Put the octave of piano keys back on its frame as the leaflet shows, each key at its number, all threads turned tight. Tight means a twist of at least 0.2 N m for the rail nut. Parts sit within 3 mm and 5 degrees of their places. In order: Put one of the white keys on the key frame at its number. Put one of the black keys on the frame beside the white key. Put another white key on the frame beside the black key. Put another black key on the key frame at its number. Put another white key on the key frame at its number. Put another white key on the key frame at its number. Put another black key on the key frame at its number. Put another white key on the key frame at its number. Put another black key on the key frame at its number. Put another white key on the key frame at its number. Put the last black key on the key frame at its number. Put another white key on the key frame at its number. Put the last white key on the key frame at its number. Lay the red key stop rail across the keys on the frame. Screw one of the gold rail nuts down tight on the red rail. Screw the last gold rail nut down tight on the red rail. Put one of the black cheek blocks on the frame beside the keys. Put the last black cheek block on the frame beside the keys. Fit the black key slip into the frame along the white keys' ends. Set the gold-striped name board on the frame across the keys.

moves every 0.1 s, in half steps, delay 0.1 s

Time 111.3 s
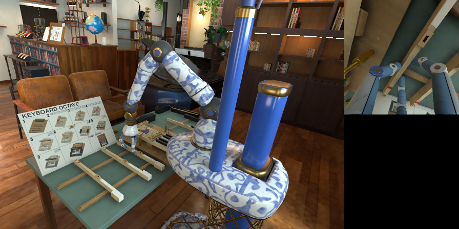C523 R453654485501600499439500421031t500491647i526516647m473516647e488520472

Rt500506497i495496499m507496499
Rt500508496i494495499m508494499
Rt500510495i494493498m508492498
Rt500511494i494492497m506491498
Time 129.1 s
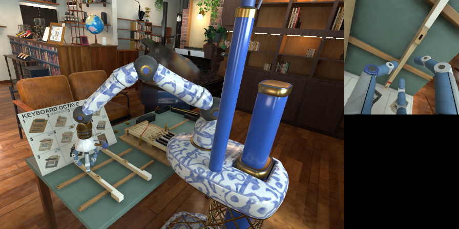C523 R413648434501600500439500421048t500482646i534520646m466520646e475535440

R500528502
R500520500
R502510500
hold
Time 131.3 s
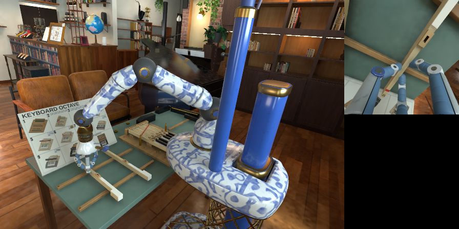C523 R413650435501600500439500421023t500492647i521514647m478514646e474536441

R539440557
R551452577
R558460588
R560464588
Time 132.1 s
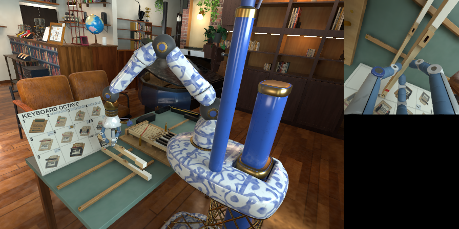C523 R435633466500600499439499421023t500492647i521514647m478514646e491514457

R563494592e532480536
R563498592
R563500592
R563500592
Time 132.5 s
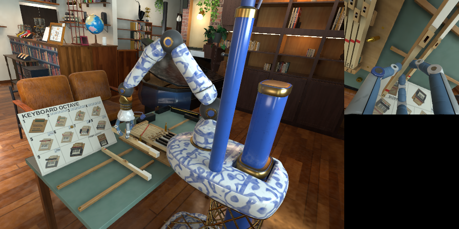C523 R448632485500600499439499421023t500492647i521514647m478514646e498509466

R563500592
R563500592
R563500594
R563502592
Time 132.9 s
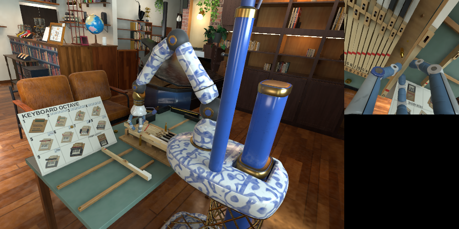C523 R462632504500600499439499421023t500492647i521514647m478514646e505508475

R563506592
R563506592502498500500
R565506593e523510541
R564506588
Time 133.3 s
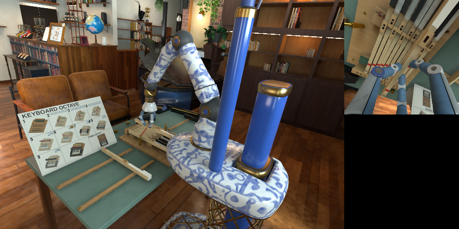C523 R475633524500600500440499420023t500492647i521514646m478514646e511508486

R558508584
R549510573
R533518546
R514522520
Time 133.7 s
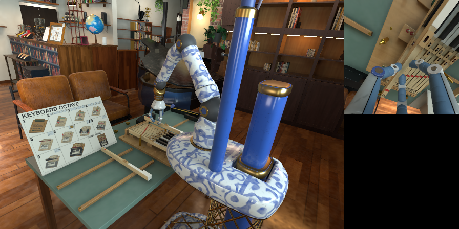C523 R486635540499600500439499420023t500492647i521514646m478514646e516511495

R503514504
hold
R500500500
hold
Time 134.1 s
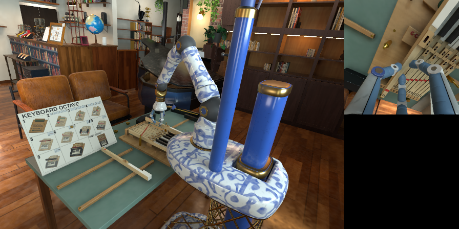C523 R487638541499600500439500420023t500492647i521514646m478514646e516513497

hold
R498506500502500496500
R498514500505498493500
R496522498
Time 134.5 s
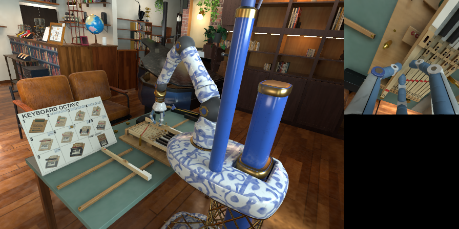C523 R487639541501600501440502420023t500492647i521514646m478514646e515514497

R498524498
R502522498503500504500
R504516499507500509500
R502508498
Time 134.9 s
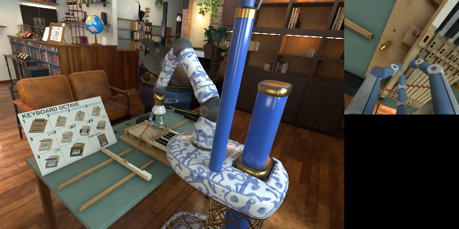C523 R487644541501600504440504420023t500492647i521514646m478514646e512516498

hold
hold
hold
Rt500490500i510506500m490506500
Rt500491498
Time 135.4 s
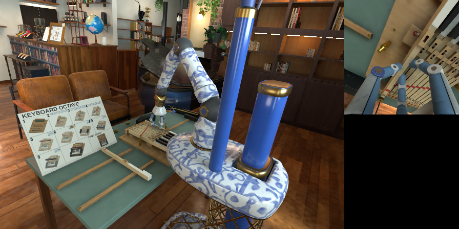C523 R487645541499600505440504420023t500492647i521514646m478514646e513516498

Rt500491498i509505499m491505499
Rt500492500i511506500m490506500
Rt500497501i506502500m495502500
Rt500500502i503500501m497501501
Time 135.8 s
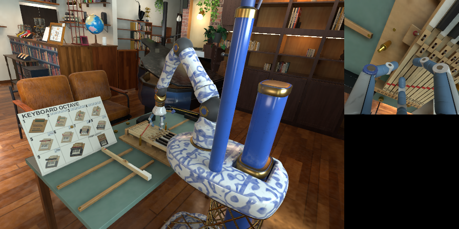C523 R487644541499600505440504420045t500482645i531520646m468519646e513516498

Rt500502501
hold
Rt500501500m501499500
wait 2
R500486500
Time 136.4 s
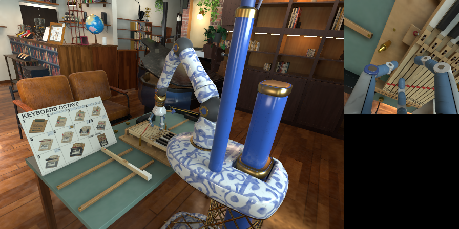C523 R487644541499600505440504420048t500482647i534520647m466520646e513516498

R499470496
R487456476
R471452454
R452466432498500500500
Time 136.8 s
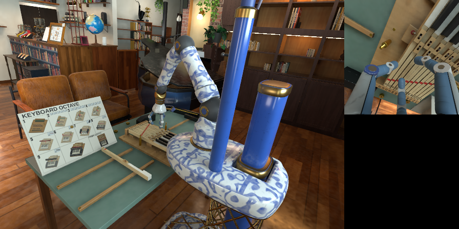C523 R486639539499600505440504420048t500482647i534520647m466520646e514512495

R442486412
R437498406496500500500
R435500403
R435500403496502500500
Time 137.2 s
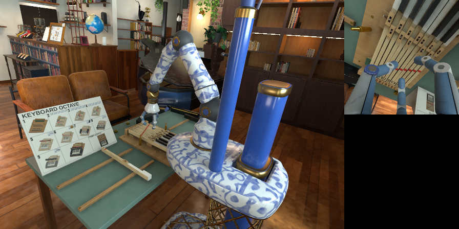C523 R475635522499600504440503420048t500482647i534520647m466520646e510508484

R437498404e464500449
R437500406
R437504404496500500500
R439516406
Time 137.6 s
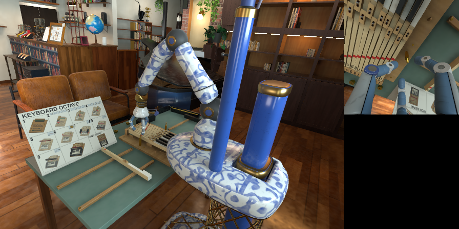C523 R461635502500600503439502421048t500482647i534520647m466520646e503508474

R439528408
R439534408498500500500
R441534408496500500500
R446532415
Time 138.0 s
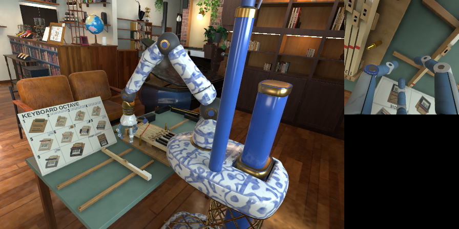C523 R448640483501600501439502421048t500482647i534520647m466520646e494513465

R451530423498500502500
R464522445
R478514465
R490506485
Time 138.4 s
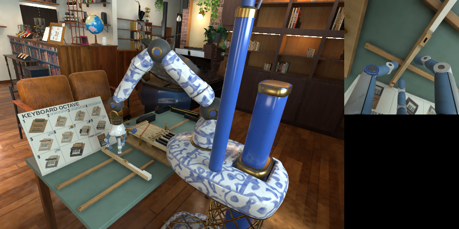C523 R438646467501600500439501421048t500482647i534520647m466520646e486519458

hold
hold
hold
hold
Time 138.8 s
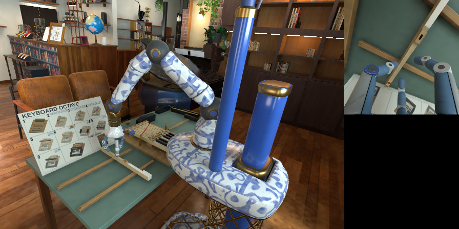C523 R437647465501600500439500421048t500482647i534520647m466520646e485520457

R500506500
R500514500
R500524500498500500500
R500530500
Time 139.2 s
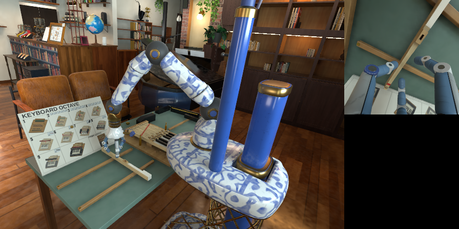C523 R437649465501600500439500421048t500482647i534520647m466520646e484521457

R502528500
R502520500
R502510500
hold
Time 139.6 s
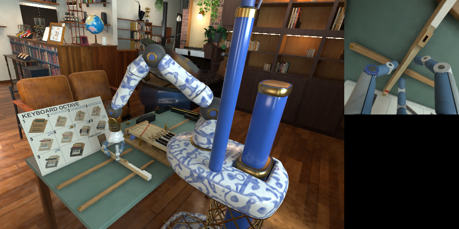C523 R437654465501600499439500421048t500482647i534520647m466520646e481524458

R500500500
hold
Rt500511499i491494500m509495500
Ri489493500m510494500
Rm510494500
Rt500504500
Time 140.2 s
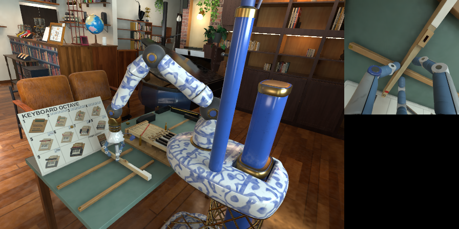C523 R437654465501600499439500421034t500490646i528516647m472516647e481525459

Rt500506499i494496499m506496500
Rt500508497i493495498m507494499
Rt500510495i493493497m508493498
Rt500511494i494492497m507491497
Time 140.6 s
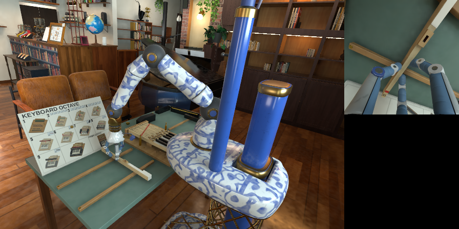C523 R437654465501600499439500421025t500492647i523515647m477515647e481525459

Rt500512493i496491497m505490497
Rt500512492i497490497m503489496
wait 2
R500488500
R502472502
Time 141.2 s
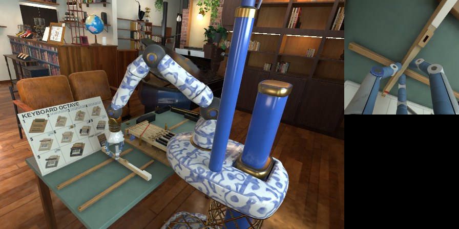C523 R437654465501600499439500421023t500492646i521514646m479513646e481525459

R510450515e529466495
R520438533e540456505
R536440555
R549452577
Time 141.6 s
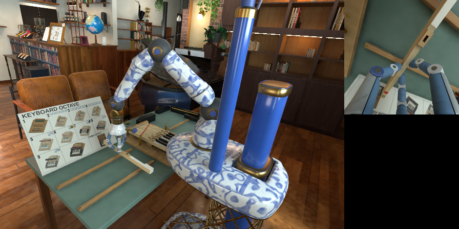C523 R440643469500600499439499421023t500492646i521514646m479513646e487518459

R556460585
R558464588
R560468588
R559474590
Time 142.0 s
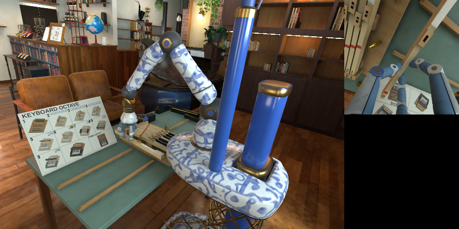C523 R452635487500600499439499421023t500492646i521514646m479513646e497510467

R559480590
R559488590
R559494592502500500500
R561498592
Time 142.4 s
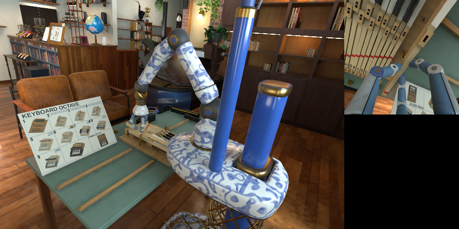C523 R464632506500600499439499421023t500492646i521514646m479513646e506507476

R561500592
R561502592e519508541
R561506592
R559510590
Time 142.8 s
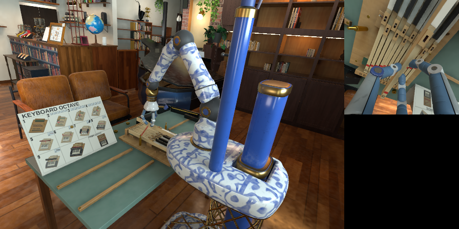C523 R477632525499600499439499421023t500492646i521514646m479513646e512508485

R554520581
R548524570
R534522549
R521516529
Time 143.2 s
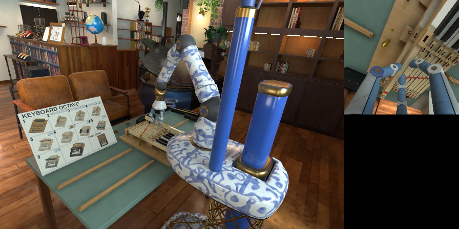C523 R488636541500600499439499421023t500492646i521514646m479513646e516512496

R508508513
hold
R500498500
hold
R500500500
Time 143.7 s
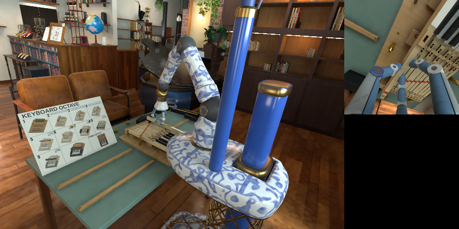C523 R490638544499600499439499421023t500492646i521514646m479513646e516514499

R498508500499500496500
R496514500497498494500
R496522500
R498526500
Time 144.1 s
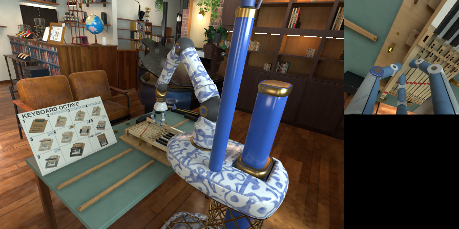C523 R489640544502600498440500420023t500492646i521514646m479513646e515515499

R500524498503500504500
R502520498507500507500
R504510499505500507500
hold
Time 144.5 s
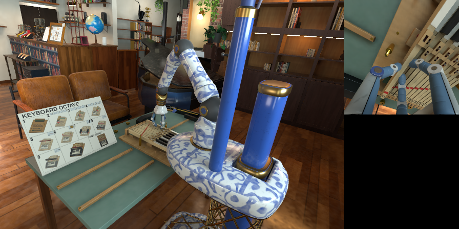C523 R489645544499600501440500420023t500492646i521514646m479513646e514518501

hold
hold
Rt500489500i510506500m490506500
Rt500491498i509505499m492505499
Rt500491498i509505499m492504498
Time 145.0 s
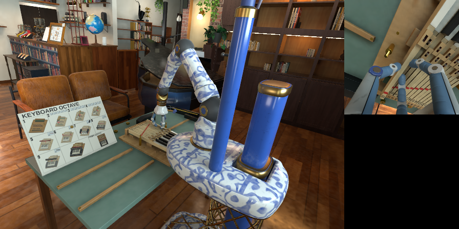C523 R489645544498600501440500420030t500488646i524515646m476514646e515517502

Rt500494500i510506500m490506500
Rt500499502i506503501m493504501
Rt500501502i503501501m495502502
Rm499500501
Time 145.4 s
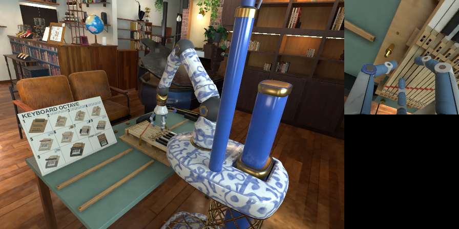C523 R489645544498600501440500420050t500481646i535521646m466520646e515517502

hold
hold
R500494500t500481496i499499493m502499493
R500484500t500483491i494496487m506496487
R500472498t500489487i493496488m507496488
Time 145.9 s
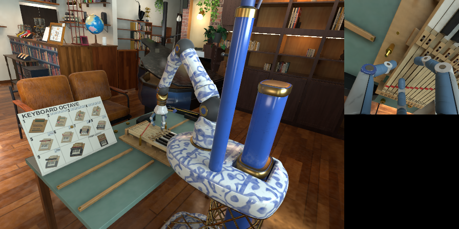C523 R489644544498600501440500420052t500474645i533519643m467519643e515517501

R500464500t500499490i498499494m502499494
R500466500t500498497i498499497m502499497
R500476500t500498501
R500490500t500499500
